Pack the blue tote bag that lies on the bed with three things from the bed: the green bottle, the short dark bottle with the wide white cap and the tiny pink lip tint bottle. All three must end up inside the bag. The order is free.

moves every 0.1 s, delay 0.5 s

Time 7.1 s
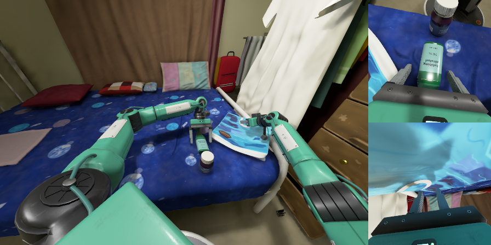C536 R599620415474558578405500469033e593587281 L524623372506578438400500491095e437582365

hold
hold
hold
hold
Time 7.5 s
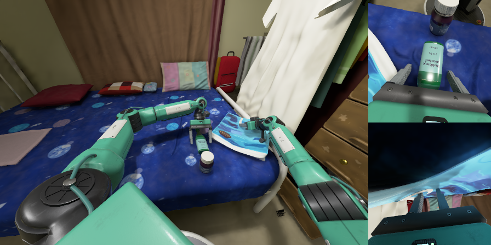C536 R599624415475557578405500469033e592588281 L523623372506579438400500491095e437582365

L500498498
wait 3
R499502498
R499504498
R499505498
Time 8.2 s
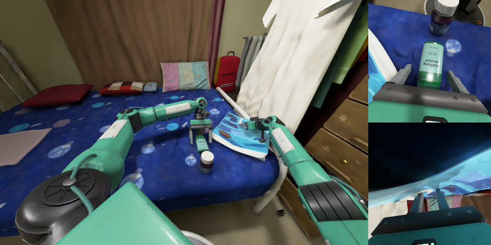C536 R599624415475558578405500469033e592588281 L523623372506579438400500491095e437582365

hold
hold
R499503498 L501502500
R499502498499500500490 L501504500501500500460
R499501498500500500490 L500503499501500500460
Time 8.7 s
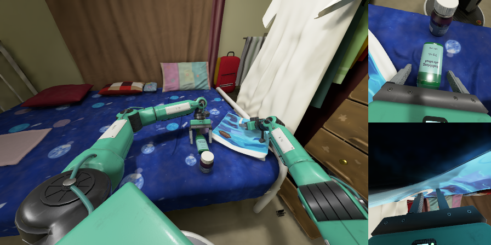C536 R599625415475557578405500469033e592588282 L524623372506579438400500491095e437582365

R500501498500500500490 L499501499500500500460
R500501498499500500490 L499501499500500501460
R499502498499500500490 L499501499500500501490
R499502497500500500493 L499501499500500501490
L499501499500500501490
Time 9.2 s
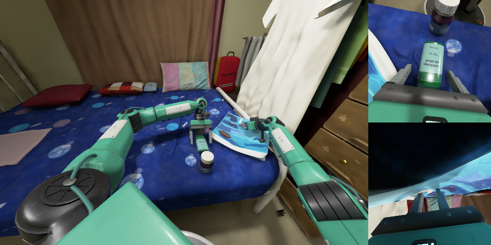C536 R599624415475557578405500469028e592588282 L524624372506579439400500491087e437583365

R500502498499500500495 L499501499500500501490
hold
hold
hold
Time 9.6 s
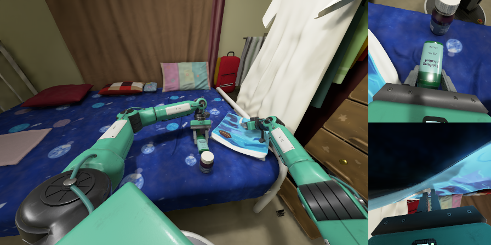C536 R599624415475557578405500469005e592588281 L524624372506579439400501491054e437583365

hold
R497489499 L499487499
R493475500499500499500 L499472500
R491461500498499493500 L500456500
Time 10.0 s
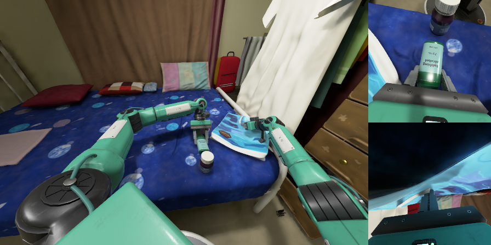C536 R599624415475557578405500469002e592588282 L524624372506579439400501490053e437583365

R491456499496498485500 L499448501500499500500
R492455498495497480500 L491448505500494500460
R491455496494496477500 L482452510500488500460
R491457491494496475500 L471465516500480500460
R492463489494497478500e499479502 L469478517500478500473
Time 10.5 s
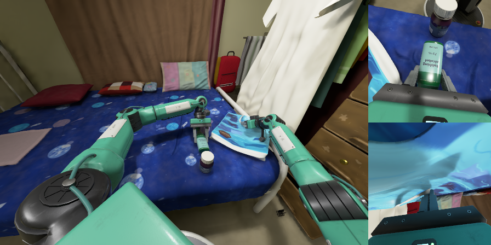C536 R598620415475558578405500469002e593587281 L523619372506579439400500490053e437581365

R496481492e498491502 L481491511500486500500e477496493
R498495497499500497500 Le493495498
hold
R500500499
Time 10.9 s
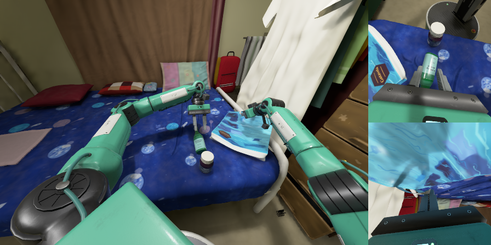C536 R594600415491569572411526463002e595572283 L518596375513579440402500479016e428572365

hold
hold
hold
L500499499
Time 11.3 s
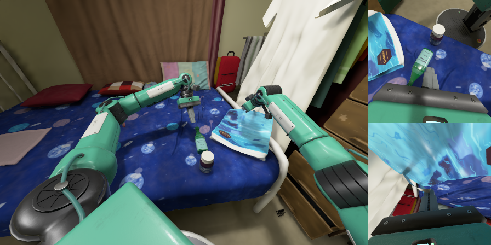C536 R592593413500573569416538461002e595570283 L512593379523579443407500462000e422570363

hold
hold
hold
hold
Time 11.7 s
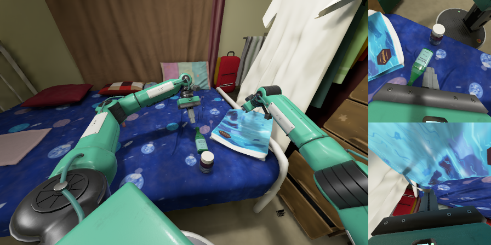C536 R592593413500573569416538461002e595570283 L511593379523579443407500462000e421570363

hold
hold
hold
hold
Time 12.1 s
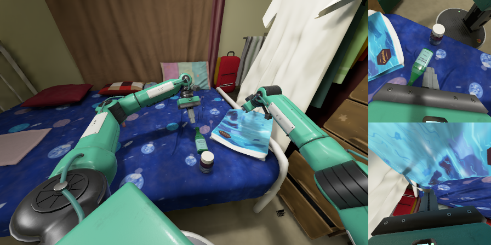C536 R592593413501573569416538461002e595570283 L511593379523579443407500462000e421570363

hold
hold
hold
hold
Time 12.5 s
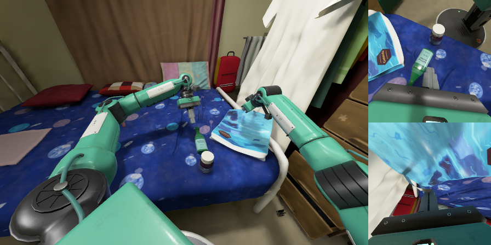C536 R592593413500573569416538461002e595570283 L511593379523579443407500462000e421570363

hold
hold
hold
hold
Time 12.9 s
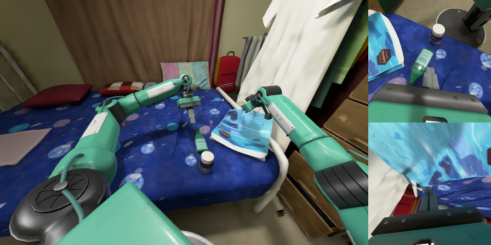C536 R592593413500573569416538461002e595570283 L511593379523579443407500462000e421570363

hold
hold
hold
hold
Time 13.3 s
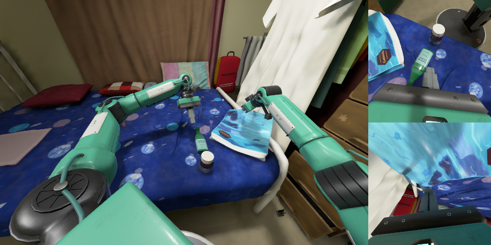C536 R592593413500573569416538461002e595570283 L511593379523579443407500462000e421570363

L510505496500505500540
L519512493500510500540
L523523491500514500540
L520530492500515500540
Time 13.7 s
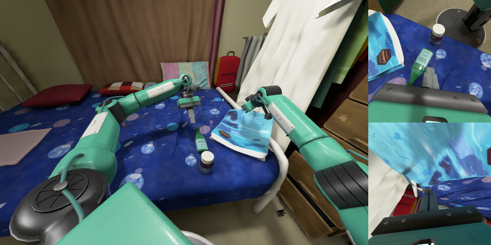C536 R592593413500573569416538461002e595570283 L511593379523579443407500462000e421570363

L516531493500514500540
L512527494500512500531
L506515496501507500500
L502504498501503500500
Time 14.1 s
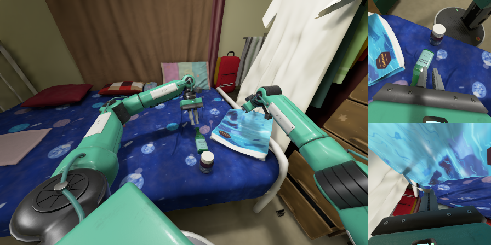C536 R592594413501573569416538461002e595570283 L516597377518579441404500471036e429572365

hold
hold
R500499499 L500499500
hold
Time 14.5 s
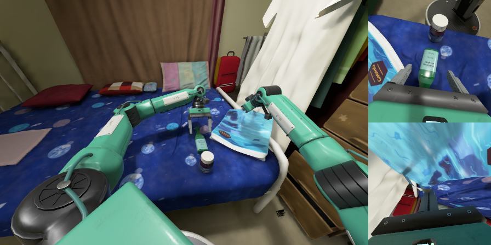C536 R592593413500573569416538461002e595570283 L523609375506579438400500490096e438577366

hold
hold
hold
L500499499
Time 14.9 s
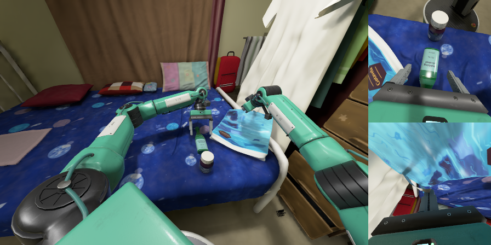C536 R592593413501573569416538461002e595570283 L523610375505579439400500491096e438577366

L500502498
L501511494
L501520491
L501525490
L501524490
L501520491
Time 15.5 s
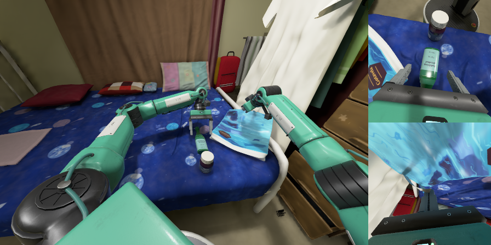C536 R592593413500573569416538461002e595570283 L523610375505579439400500491096e438577366

L501515493
L500507496
hold
hold
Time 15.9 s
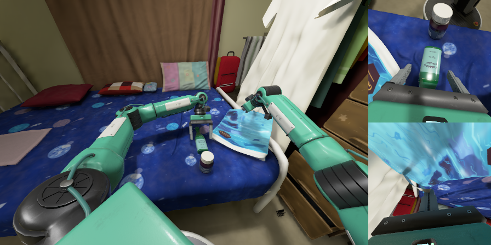C536 R592593413500573569416538461002e595570283 L523617372505579439400500491096e437580366

L500501498499501500460
L500501498499501501460
L500501499500500501460
L498501499500500501460
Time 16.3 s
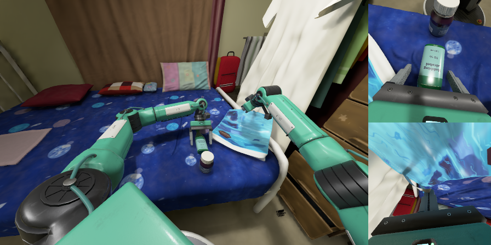C536 R592593413500573569416538461002e595570283 L524624370506579439400500491096e436582365

L498501499500500501490
L499501499500500501490
L499501499500500501490
L499501499500500501490
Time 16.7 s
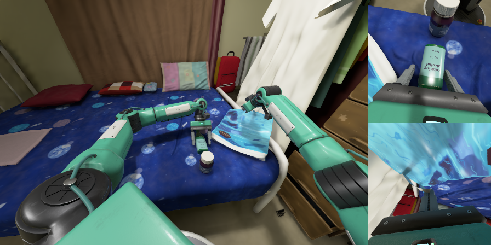C536 R592594413500573569416538461002e595570283 L524624370506579439400501492057e436583365

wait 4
R498491496499500497500 L499487499
R495483493498499493500 L499472499
R493476490498498489500 L500455500
R495477490497498487500 L498447501501499500500
R497486493498499491500 L491447506500495500500
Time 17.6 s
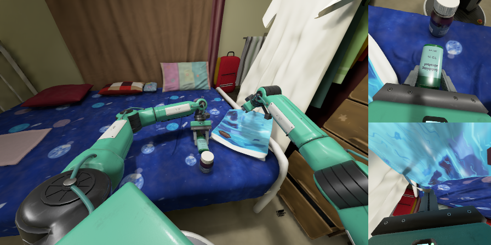C536 R592593413500573569416538461002e595570283 L524624370506579439400501492053e436583365

R498494497 L481452511500488501500
R500499499 L470464519500479501500
L462477523500473500500
L457486527500468500500
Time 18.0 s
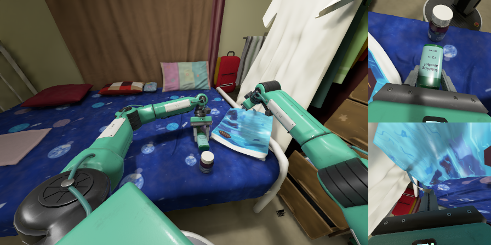C536 R590588411506574567420544459002e596567283 L524614370506579439400500491053e436579365

L456490528500464500500
L457491529500463500500
L456491529501463500500
L456491530501465501500
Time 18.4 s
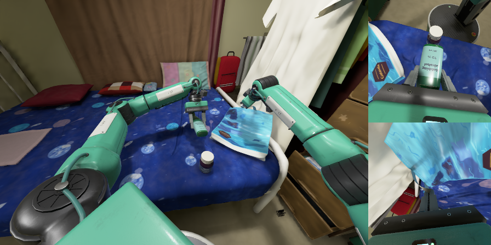C536 R590585409511574566424549457002e596564283 L514594376518579442405500470053e422571363

L455492530501466501500
L461493526500470500500
L468494520500475500500
L482495511501485500500
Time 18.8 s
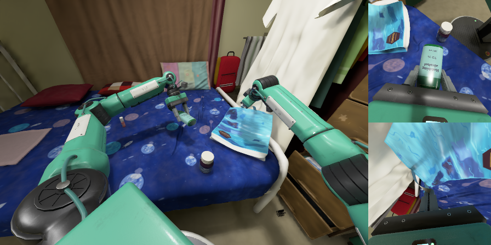C536 R590584409511574566424549457002e596564283 L496590388546579458432500426053e398567352

L494497504
hold
hold
L500498499500500500500
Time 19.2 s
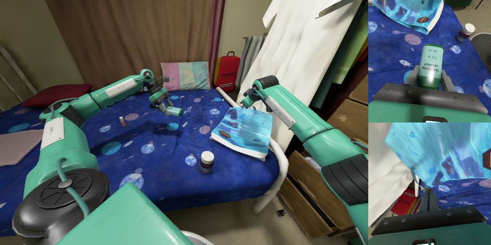C536 R590584409511574566424549457002e596564283 L478588400559579483473500404053e384563340

hold
R501488499
R503468500502500500500
R504449500
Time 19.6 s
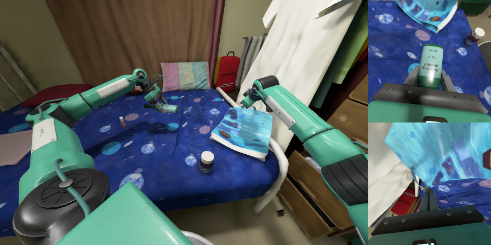C536 R590585409511574566424549457002e596564283 L475587402561579489482500402053e382563339

R505442499502500500500 L499498499
R503440497502499500500
R501439492503499501500
R496442484503500501500
R492445476503500500500
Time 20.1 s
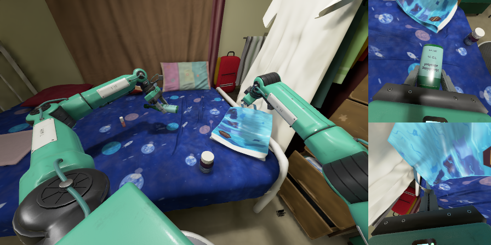C536 R590579410511574567424550458002e596561283 L475587402561579489482500402053e382563339

R488449470502500500500e514485490
R485452465502500500500
R483454463501495496500
R483455462500488489500
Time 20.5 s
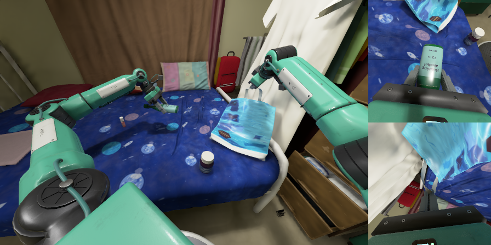C536 R591551408510571569424550459002e594544283 L475587402561579489482500402053e382563339

R483456464500482482500
R484459466499478478500
R490471478499476475500
R498485495499474472500
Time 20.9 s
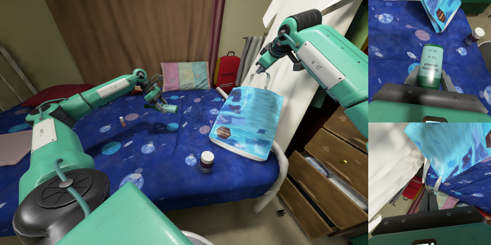C536 R586531396510569572424552461002e602538277 L475587402561579489482500402053e382563339

R504497508498473471500
R505500511498471470500
R505499511499471468500
R506498511500471467500
